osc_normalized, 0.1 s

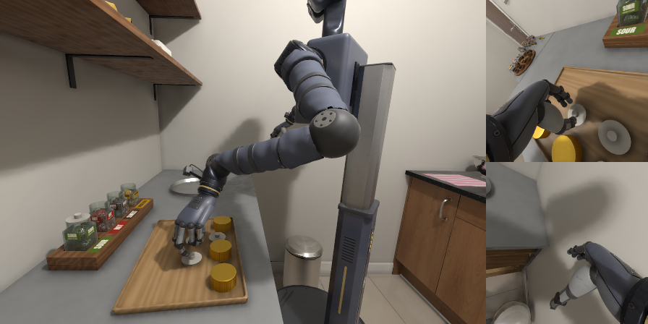R 442 -359 221, 0 0 -100, 100 0 0, 96, tips 15 -12 123, 21 106 124, 4 106 125, -13 107 122, -28 104 102. L 170 554 55, 0 0 -100, 16 -99 0, 28, tips 15 -25 125, 24 -68 126, 7 -68 126, -10 -40 66, -22 -39 60. Base. Camera -249 866 395, 61 -76 -22, -78 -63 2

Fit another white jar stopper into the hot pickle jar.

[0.000, 0.000, 0.000, 0.000, 0.000, 0.000, -1.00, 0.000, 0.000, 0.000, 0.000, 0.000, 0.000, 0.000, 0.000, 0.000, 0.000, 0.000, 0.000, 0.000, 0.000, 0.000, 0.000, -0.001, -0.022, 0.000, 0.000, 0.000, 0.41, 0.000, 0.000, 0.000, 0.000, 0.000, 0.000, 0.000, 0.000, 0.000, 0.000, 0.000, 0.000, 0.000, 0.000, 0.000, 0.000, 0.000, 0.000]
